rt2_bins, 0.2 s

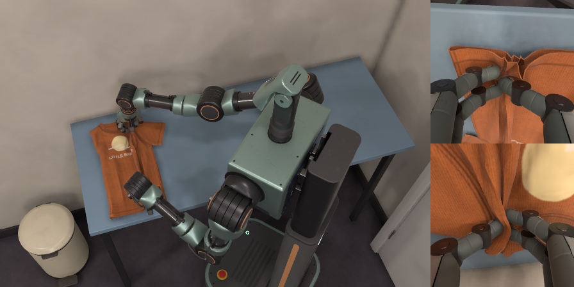R 682 -42 17, 15 -4 -99, 66 75 7, 0, tips 0 -7 141, 12 10 144, -12 10 144. L 432 176 18, 12 -28 -95, 69 71 -12, 0, tips 0 4 140, 12 -11 144, -12 -6 142. Base. Camera -181 756 1616, 28 -47 -84, -86 -51 1

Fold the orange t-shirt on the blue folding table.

0 129 129 128 131 128 129 255 128 130 127 128 126 127 128 126 127 129 129 128 126 130 127 255 128 125 127 128 131 127 128 130 127 128 128 128
